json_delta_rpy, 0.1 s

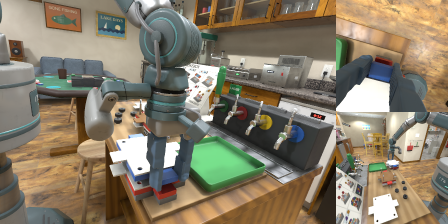R 383 -592 67, 0 -1 -100, -100 7 0, 39. Camera 228 -828 295, 53 79 -30, 84 -53 10

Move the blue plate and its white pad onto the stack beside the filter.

{"arm": {"position": {"x": -0.3, "y": -0.5, "z": -3.8}, "grip": 0.00}}
